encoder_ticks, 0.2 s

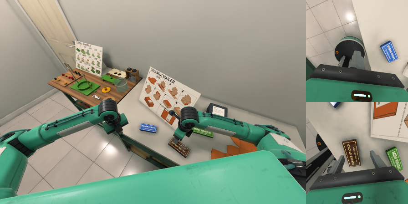R joints 32 50 -57 138 55 -103 32, 350 -205 88, 0 0 -100, 66 -75 0, 79. L joints 55 39 -71 127 65 -102 106, 415 132 120, 0 0 -100, 43 -91 0, 0. Torso joints 745. Base. Head -9 49. Camera 132 -12 673, 65 -10 -75, -15 -99 0
2417,2620,1398,3617,2676,873,2407,79,2670,2495,1234,3495,2788,892,3254,0,745,0,0,2048,1949,2601

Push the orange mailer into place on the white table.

2417,2621,1398,3617,2676,874,2406,79,2670,2494,1234,3495,2788,891,3255,0,745,0,0,2033,1949,2601
